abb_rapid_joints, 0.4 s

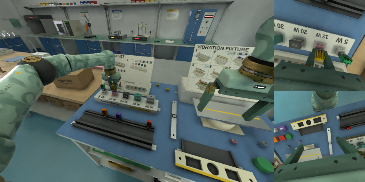R joints 137 43 -103 115 -97 110 -147, 413 -175 238, 0 0 -100, 0 100 0, 110. L joints 108 38 -108 64 131 -97 54, 619 322 67, 0 0 -100, -1 100 0, 25. Torso joints 273. Base. Camera 176 24 456, 74 22 -63, 28 -96 0
T_ROB_R: MoveAbsJ [136.8,43.2,-103.3,115.4,-96.6,110.1,-146.5], vmax, fine, tool0;
T_ROB_R: g_MoveTo 110.0;
T_ROB_L: MoveAbsJ [108.0,38.0,-108.2,63.9,130.8,-96.7,54.0], vmax, fine, tool0;
T_ROB_L: g_MoveTo 25.2;
Set_torso [272.6];
Set_base [0.0,0.0,0.0];

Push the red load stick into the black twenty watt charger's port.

T_ROB_R: MoveAbsJ [136.8,43.2,-103.3,115.4,-96.6,110.0,-146.5], vmax, fine, tool0;
T_ROB_L: MoveAbsJ [108.1,37.9,-108.2,63.9,130.9,-96.9,54.1], vmax, fine, tool0;
T_ROB_L: g_MoveTo 45.2;
Set_base [-0.1,0.0,0.0];
